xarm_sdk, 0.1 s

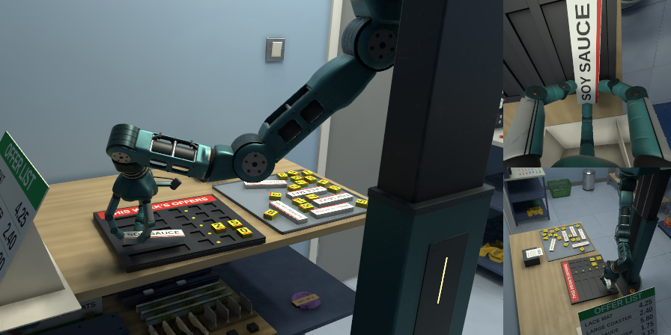R 345 422 850, 2 7 -100, -73 68 3, 37, tips 0 -27 152, 24 14 152, -23 13 152. Base. Camera -674 781 1377, 79 -52 -32, -54 -84 5
arm.set_servo_cartesian([345.2, 422.2, 850.2, 178.0, 3.8, -133.0])
arm.set_gripper_position(216)
arm.move_thumb(0.0, -27.1, 152.3)
arm.move_index(23.7, 13.7, 152.2)
arm.move_middle(-23.0, 13.3, 151.9)
base.move(0.0, 0.0, 0.0)

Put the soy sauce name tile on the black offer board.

arm.set_servo_cartesian([324.3, 418.8, 838.2, 179.3, 0.9, -125.2])
arm.set_gripper_position(128)
arm.move_thumb(0.0, -14.3, 147.3)
arm.move_index(9.1, 2.1, 145.1)
arm.move_middle(-9.8, 6.7, 146.7)
